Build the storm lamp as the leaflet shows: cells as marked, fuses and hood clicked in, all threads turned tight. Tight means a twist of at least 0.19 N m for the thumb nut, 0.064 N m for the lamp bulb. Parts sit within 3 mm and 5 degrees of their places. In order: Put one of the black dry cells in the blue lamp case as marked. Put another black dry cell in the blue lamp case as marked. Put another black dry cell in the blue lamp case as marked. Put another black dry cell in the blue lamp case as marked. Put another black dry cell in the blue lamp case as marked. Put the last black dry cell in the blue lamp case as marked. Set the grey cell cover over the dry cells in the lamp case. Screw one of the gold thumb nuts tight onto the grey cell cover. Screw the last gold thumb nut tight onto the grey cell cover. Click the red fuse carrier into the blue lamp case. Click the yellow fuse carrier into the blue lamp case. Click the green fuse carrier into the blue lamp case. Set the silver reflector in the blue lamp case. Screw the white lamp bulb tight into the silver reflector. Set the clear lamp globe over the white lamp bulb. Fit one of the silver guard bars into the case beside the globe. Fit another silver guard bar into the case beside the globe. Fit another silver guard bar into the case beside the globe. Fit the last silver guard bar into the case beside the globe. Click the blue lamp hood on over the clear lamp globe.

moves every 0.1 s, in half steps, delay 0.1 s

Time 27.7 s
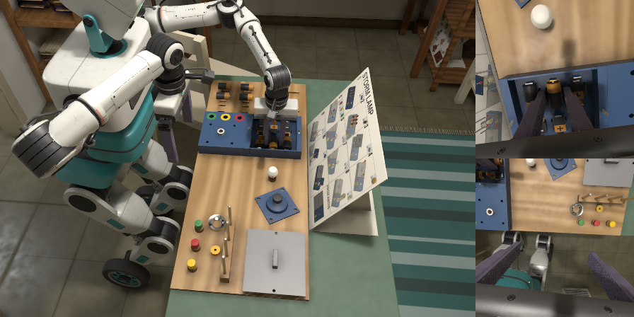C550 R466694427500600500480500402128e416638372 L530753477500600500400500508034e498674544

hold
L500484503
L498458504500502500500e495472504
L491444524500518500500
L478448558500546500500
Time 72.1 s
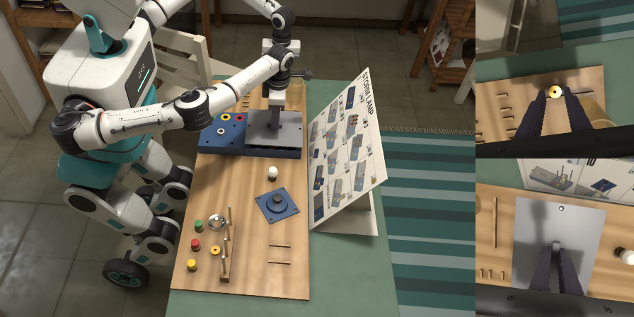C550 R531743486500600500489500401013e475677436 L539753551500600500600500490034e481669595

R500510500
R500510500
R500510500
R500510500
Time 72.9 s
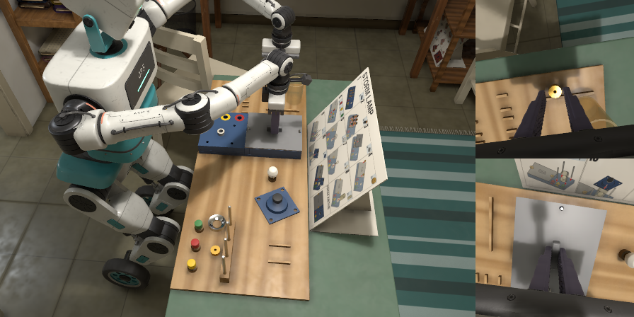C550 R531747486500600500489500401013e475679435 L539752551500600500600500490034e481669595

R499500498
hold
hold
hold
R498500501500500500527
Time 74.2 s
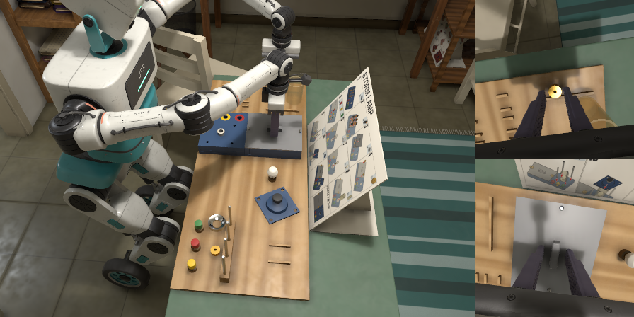C550 R531747486500600500489500401040e475679435 L539753551500600500600500490034e481669595

R482438459
R466446423
R458460399
R452472391
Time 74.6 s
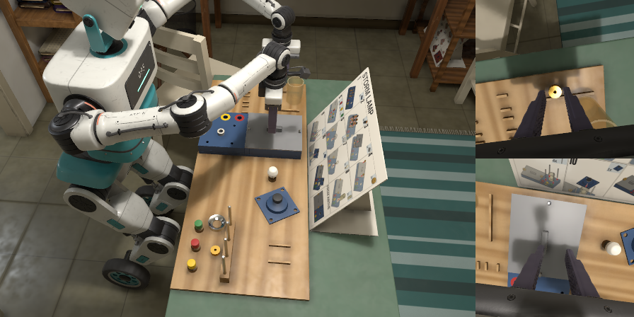C550 R527735477501600500490500401040e474672423 L539753551500600500600500490034e481669595

R450480388500500503500
R450484388
R450486388
R448486386e440492402
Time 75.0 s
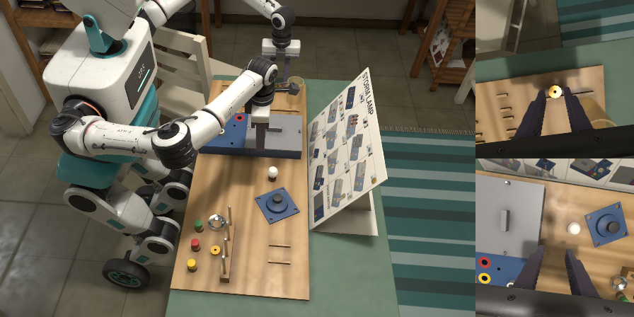C550 R517730453501600500489501401040e466668397 L539753551500600500600500490034e481669595

R448486386e433494410
R448486386e429498418
R450488385
R450486385
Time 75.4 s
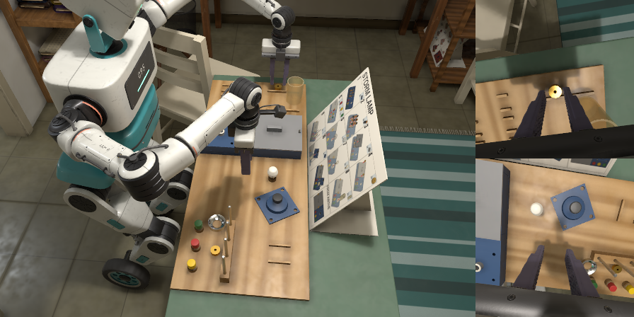C550 R507727432501600501490501401040e452668377 L539753551500600500600500490034e481669595

R448488386
R450492388
R450500388
R451510390
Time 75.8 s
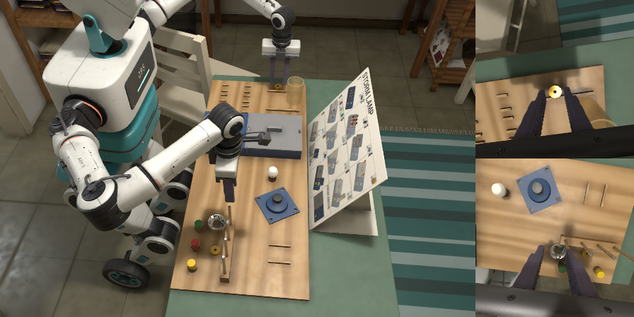C550 R495724405501600501490501401040e434671362 L539753551500600500600500490034e481669595

R458540402e427524469
R466570423
R481592457
R492602486
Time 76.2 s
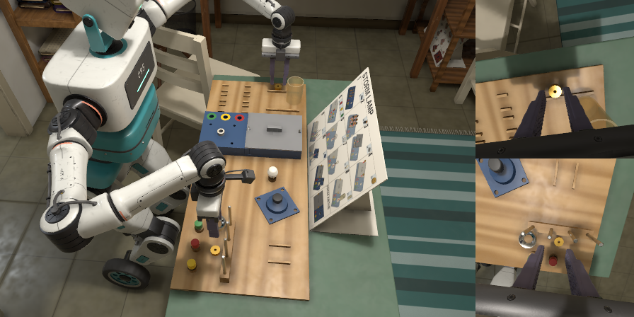C550 R486732384501600501490501401040e417677355 L539752551500600500600500490034e481669595

R499586498
R500562500
R500534500
hold
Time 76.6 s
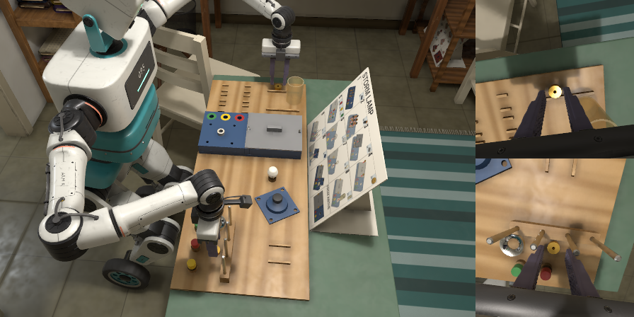C550 R485750382500600500490500401040e415683354 L539753551500600500600500490034e481669595

hold
hold
hold
R501514502
R502528503
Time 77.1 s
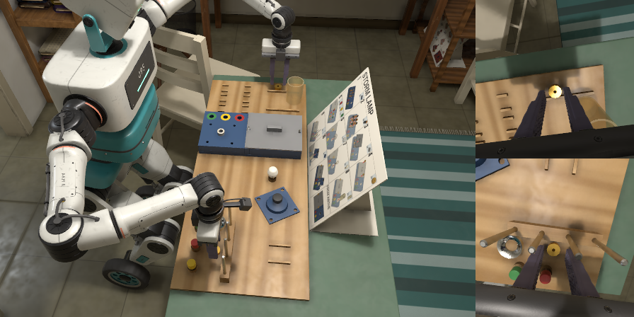C550 R485752382500600500489500401040e415683354 L539753551500600500600500490034e481669595

R502530503
R500526503
R498514501
R500504500
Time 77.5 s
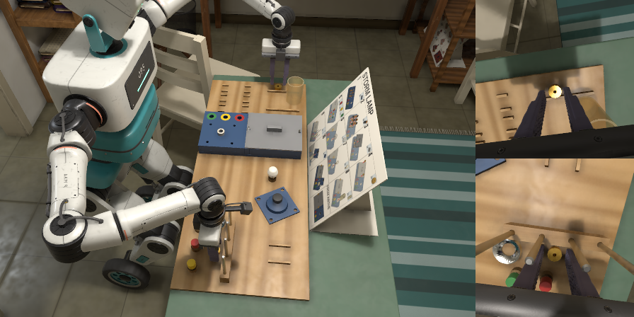C550 R485758383500600500489500401040e416685354 L539753551500600500600500490034e481669595

hold
hold
R500500500498500501477
hold
hold
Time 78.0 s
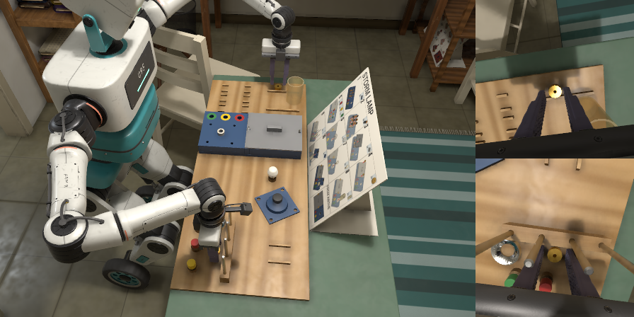C550 R485759383500600500489500401040e416685354 L539752551500600500600500490034e481669595

hold
hold
hold
R500486500
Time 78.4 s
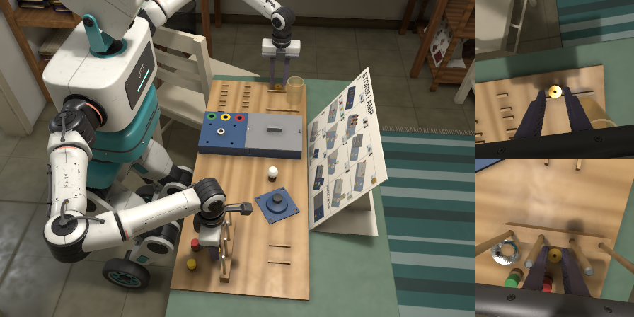C550 R485759383500600499489499401024e416685354 L539753551500600500600500490034e481669595

R500458500
R502428503500498500504e498474501
R502404509
R505392521500496500500
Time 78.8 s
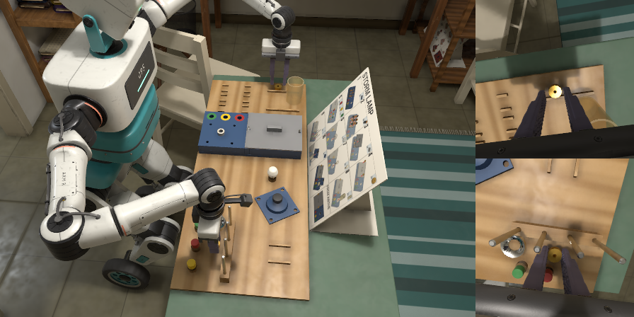C550 R485748383500600500490500400024e416682354 L539753551500600500600500490034e481669595

R509390536501492502500
R514402557501488502500
R521422579500484500500
R526454595500480500500
